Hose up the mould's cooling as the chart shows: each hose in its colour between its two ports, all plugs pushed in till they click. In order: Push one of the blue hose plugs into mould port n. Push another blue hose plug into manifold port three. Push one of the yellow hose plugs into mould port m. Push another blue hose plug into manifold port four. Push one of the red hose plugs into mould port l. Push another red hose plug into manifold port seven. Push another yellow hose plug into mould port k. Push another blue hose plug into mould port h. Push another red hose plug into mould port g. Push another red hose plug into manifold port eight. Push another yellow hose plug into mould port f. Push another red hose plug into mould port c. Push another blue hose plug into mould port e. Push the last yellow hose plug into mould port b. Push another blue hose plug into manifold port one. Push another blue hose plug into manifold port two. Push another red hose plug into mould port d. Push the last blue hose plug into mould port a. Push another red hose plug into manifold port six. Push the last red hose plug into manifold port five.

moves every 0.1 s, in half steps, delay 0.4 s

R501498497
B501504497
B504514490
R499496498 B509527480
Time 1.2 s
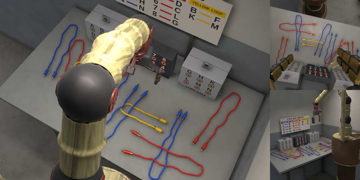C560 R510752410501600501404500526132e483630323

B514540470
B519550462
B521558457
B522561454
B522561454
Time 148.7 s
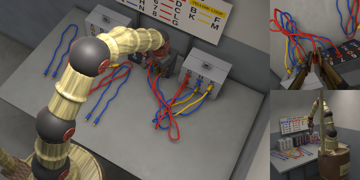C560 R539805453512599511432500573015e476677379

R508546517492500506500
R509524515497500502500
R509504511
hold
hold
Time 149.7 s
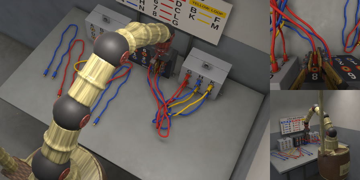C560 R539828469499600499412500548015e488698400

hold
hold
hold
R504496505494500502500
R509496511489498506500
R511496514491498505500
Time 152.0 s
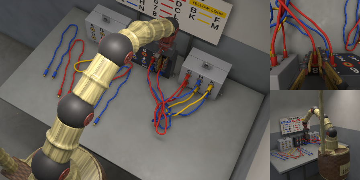C560 R542828474497600493412500547015e491706405

R498496497
R496496495
hold
hold
R498494497500500500511
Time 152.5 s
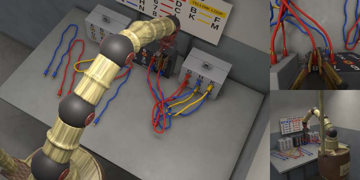C560 R543828475496600493412500547015e492708407

hold
R498494497501500502500
hold
hold
hold
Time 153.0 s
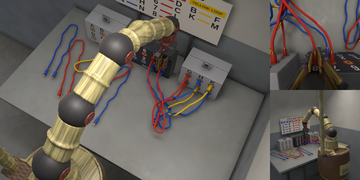C560 R543828475497600493412500547015e491706405

hold
hold
R500498497
hold
hold
hold
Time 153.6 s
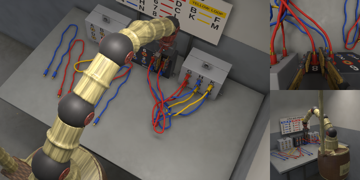C560 R543828475496600494412500547026e491706405

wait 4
R499472496
R497448490
R484426470500500497500
R467426442
R453442417
R444470402
R429496403498502501500
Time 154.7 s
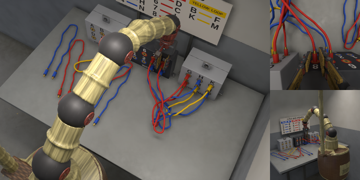C560 R543824475496600494412500547026e490703403

R418502422500506500500
R404508458504510499500
R391514494506514498500
R387518527506516495500
R392518546506516495500
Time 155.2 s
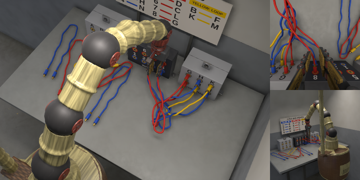C560 R531813455498600495412501547026e480685389

R395518554509516495500
R399516556509518495500
R399516553509518495500
R401518555509516495500
R402518559509516493500
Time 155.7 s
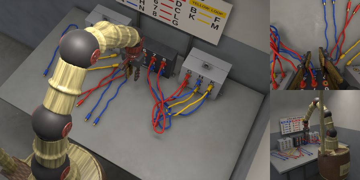C560 R505817455501600500418501557026e466679386

R409518569509516493500
R428516584508516494500
R457512597508512497500
R498508605506508498500
R531508605
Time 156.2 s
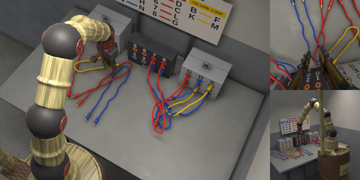C560 R479823470508599507427501569026e454681393

R549524596
R548546581
R533564553
R518568526503500500500
R506556505
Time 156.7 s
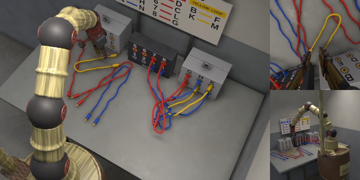C560 R471826495513599510434501575026e449691407

R503538498
R502518493
R502504496
hold
hold
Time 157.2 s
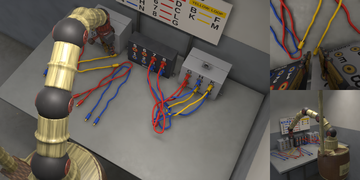C560 R478840508512599509435501576026e454707420

hold
R498508494500498500514
R495520494500496500500
R495534494500494500500
R499536498
R502534499
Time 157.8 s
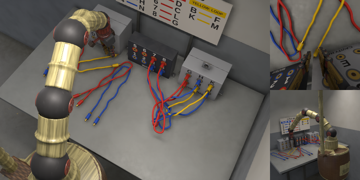C560 R478844507512599510434500575026e454708420

R503524500
R502516499
R503518498500500500460
hold
hold
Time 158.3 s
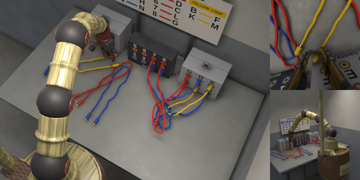C560 R478852507512599510432501573040e455713423

hold
R507514492
hold
hold
hold
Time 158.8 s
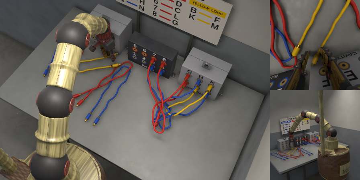C560 R477853508510599511432499573040e455714424

hold
hold
hold
hold
hold
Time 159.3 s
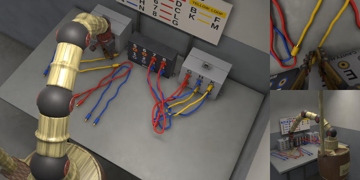C560 R477853509510599512432498573014e455714424

hold
hold
R501508494497500500527
R502496496
R502484496497500502500
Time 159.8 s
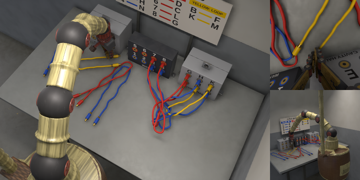C560 R478853508512599512432499573000e455714424

R502468496495500506500
R499448496493500511500
R499436496490500513500
R499440496489500511500
R500450497489500511500
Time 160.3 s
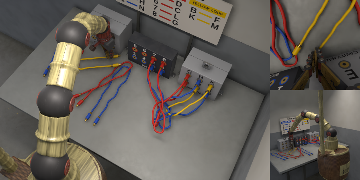C560 R478852508512599510432501573000e455714424

R499464496492500509500
R500474497495500506500
R500484497
R500492497
hold
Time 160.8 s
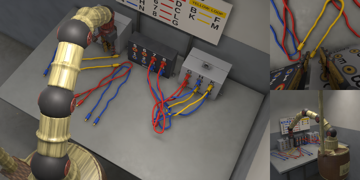C560 R478841508504600504432500573033e457710422

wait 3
R502496496
hold
hold
Re502510516
hold
hold
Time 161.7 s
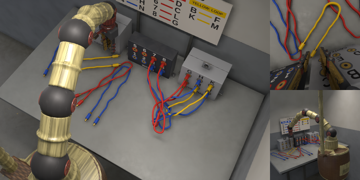C560 R478837508500600500432500573033e458709422

R504510492503500495512
R506526488508498491500
R506540485511496489500
R509544488513494487500
R508546491511494489500
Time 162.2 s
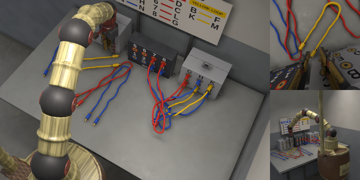C560 R478837508500600500432500573033e458709422

R508548494508496491500
R505540496
R503532498503500498500
R503520500
R503514498
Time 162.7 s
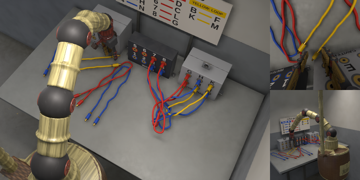C560 R480848506510599509429500571045e456710421

R505516496499500498460
R505516496499500498460
R505516496499500498460
hold
hold
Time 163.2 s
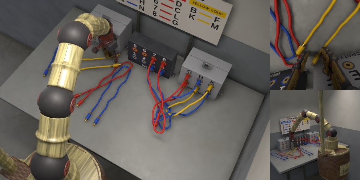C560 R480853506510599512429499570045e457713423

R505514494498502494460
hold
hold
hold
hold
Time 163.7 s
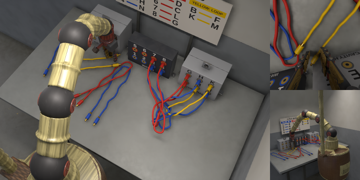C560 R480853507509599512429497570030e457714423

hold
hold
hold
hold
hold
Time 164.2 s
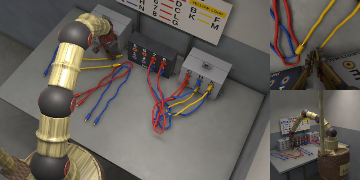C560 R481854507510599512429499571000e457713423

hold
R501502494498500501527
R502496496
R500484497497500502500
R499468496495500506500
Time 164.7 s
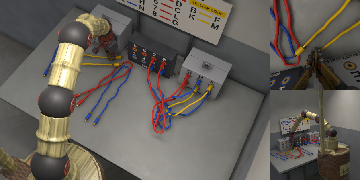C560 R481854507512599512429500571000e457714424

R499446496492500509500
R500432497489500511500
R500434497489500511500
R500446497489502511500
R500460497492502509500
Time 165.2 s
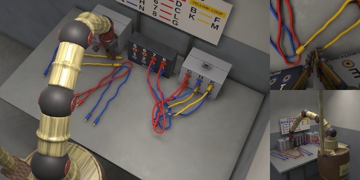C560 R481851507509599509429500571007e457713423

R502470499495500506500
hold
R500490497
hold
hold
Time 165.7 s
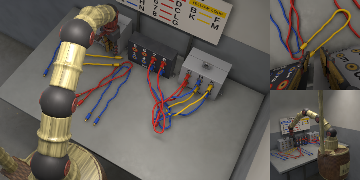C560 R481838506501600500430500571033e459709421

hold
R490498500500514500493
R478498502500530500500
R461500502500550500500
R452500504500564500500
R448500505500570500500
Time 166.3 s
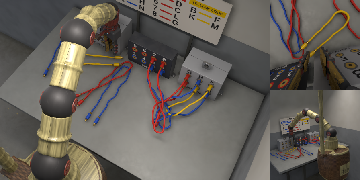C560 R481837506500600500429500571033e459708421

R449500507500570500500
R455500504500562500500
R462500504500552500500
R473498501500538500500
R482498499500526500500
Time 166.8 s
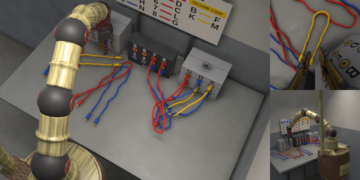C560 R470838508500600500472500596026e454709422

R490496497
hold
hold
hold
R501514502
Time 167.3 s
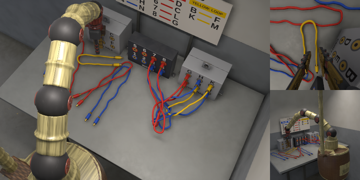C560 R462838509500600499508501600026e450709423

R500534503503502500500
R500554503
R501560502
R502554499
R502542499
R500526497
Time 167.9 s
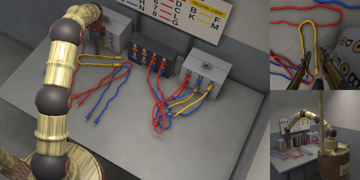C560 R462843510500600500509500600026e450711424

R500516497
R500506497
hold
hold
R500500497498500501490
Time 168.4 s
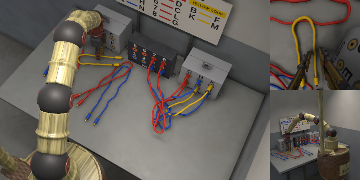C560 R462855511500600500509500600026e451719428

R500500497498500501490
R500500497500500500481
hold
hold
hold
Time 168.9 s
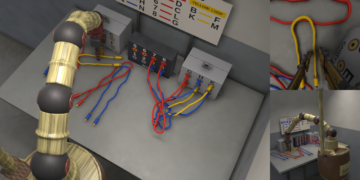C560 R462855511500600500509500600026e451720429

hold
hold
R501496494
hold
R500496497500500500497
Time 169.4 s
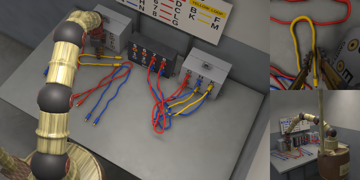C560 R462856511500600501509499600010e450720429

R500496497
hold
hold
R494488489500498500500
R484482480
